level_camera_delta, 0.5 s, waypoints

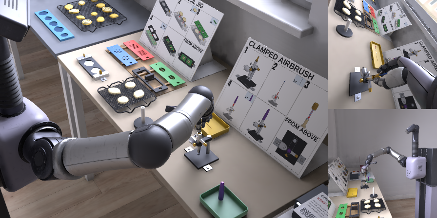R 103 833 1005, 0 100 0, 26 0 97, 12, tips 13 27 105, 19 52 106, 5 52 105, -8 34 55. Base. Camera 972, -1 61 80, 100 1 0

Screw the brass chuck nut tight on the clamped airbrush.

R500501500500500500488t500507499i500494500m500492500r500500500 B500500500
